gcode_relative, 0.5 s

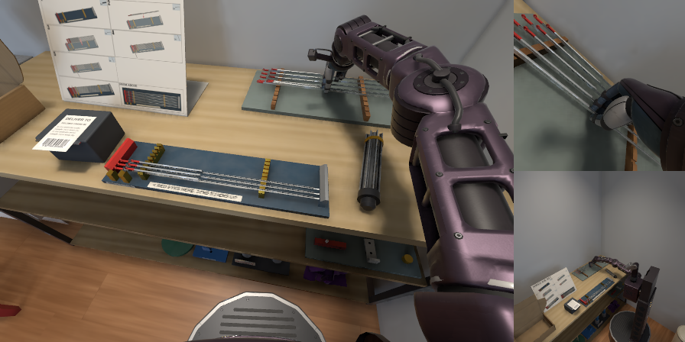R 731 -190 790, 0 0 -100, 98 -18 0, 1, tips 12 31 104, 20 45 105, 5 46 105, -8 34 53, -18 33 48. Base. Head 2 52. Camera 127 1 1146, 61 2 -79, 4 -100 0

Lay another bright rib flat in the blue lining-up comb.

G91 G1 X0.2 Y0.2 Z49.6 A0.0 B0.0 C0.0 S0.0
